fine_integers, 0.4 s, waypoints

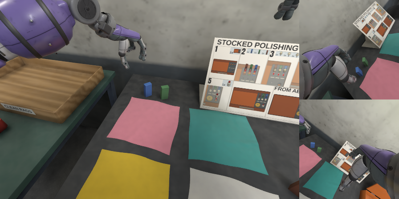R 489 -196 399, 0 0 -100, 100 0 0, 96, tips 15 -12 123, 23 106 124, 6 106 125, -10 40 66. L 636 150 221, 9 -10 -99, -80 58 -14, 57, tips 15 -11 124, 24 -83 126, 6 -83 125, -10 -40 67. Base. Head 10 42. Camera 182 15 455, 73 13 -67, 17 -98 0
48935,-19641,39869,22195,22206,17,9600,1501,-1227,12299,2326,10553,12429,588,10631,12533,-1021,4009,6634,63582,14961,22130,-14062,27594,-2112,5695,1498,-1081,12447,2380,-8261,12562,605,-8292,12535,-998,-4035,6656,0,0,0,1735,7321

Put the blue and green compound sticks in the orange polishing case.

48944,-19680,39818,22206,22211,15,9600,1492,-1200,12307,2262,10563,12425,544,10632,12533,-1023,4009,6624,70729,11725,12424,-9825,28946,-3052,5717,1509,-1043,12448,2386,-8222,12564,608,-8306,12532,-999,-4035,6667,-34,0,-1,1740,7330
